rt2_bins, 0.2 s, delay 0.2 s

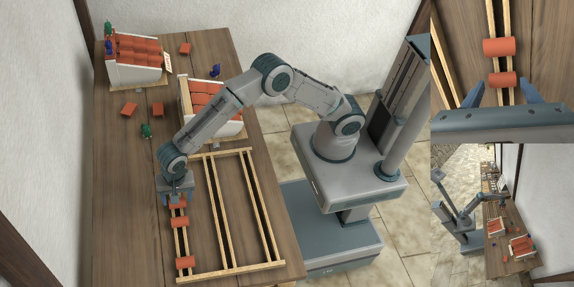R 651 125 47, 0 0 -100, 100 -6 0, 68. Base. Camera 690 795 1169, -14 -60 -79, -97 23 1

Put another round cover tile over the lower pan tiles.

0 128 128 128 128 128 128 96 128 128 128
